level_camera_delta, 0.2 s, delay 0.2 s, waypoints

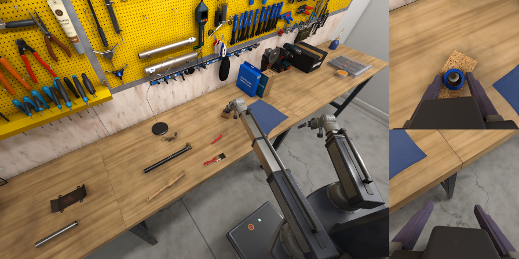R 786 993 817, 7 88 47, 99 -1 -12, 80. L 245 980 990, -12 82 56, 98 0 20, 47. Camera 1930, -1 78 63, 100 1 0

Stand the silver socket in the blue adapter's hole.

R500493500501499500500 L500493501500500500502
